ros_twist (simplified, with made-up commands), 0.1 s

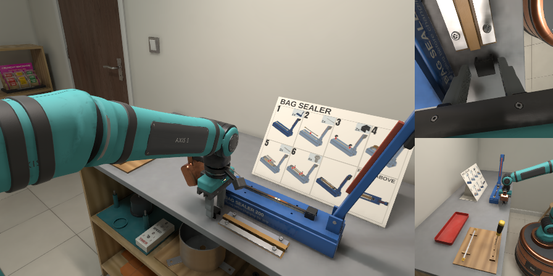R 513 -103 24, 1 0 -100, -96 28 0, 42. Base. Camera -42 -281 518, 85 32 -42, 36 -93 2

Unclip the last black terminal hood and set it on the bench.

twist: {linear: {x: 0.001, y: 0.000, z: 0.138}, angular: {x: 0.00, y: 0.00, z: 0.00}}
gripper: {position: 0.042}
cmd_vel: {linear: {x: 0.000, y: 0.000}, angular: {z: 0.00}}
